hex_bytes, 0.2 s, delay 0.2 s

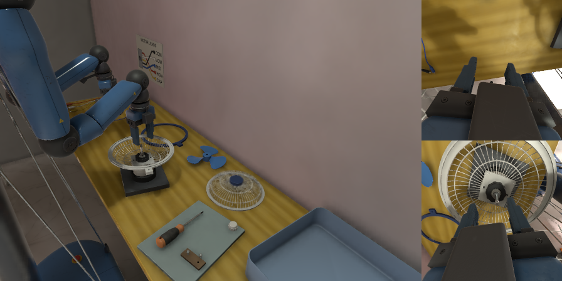R -230 524 905, 2 100 -1, -61 1 -79, 56. L -429 500 1157, 6 100 5, 25 3 -97, 55. Base. Camera 718, 3 50 87, 100 -5 0

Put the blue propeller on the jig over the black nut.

8AE69C8228428785DD6648008008008008008006A3800800800
